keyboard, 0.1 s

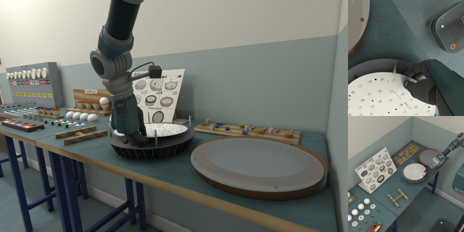R -95 157 581, 25 53 81, -16 85 -51, 0, tips 18 65 117, 24 73 125, 6 73 125, -10 43 56, -22 42 51. Base. Camera 249, -1 21 98, 100 5 0

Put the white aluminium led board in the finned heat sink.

-
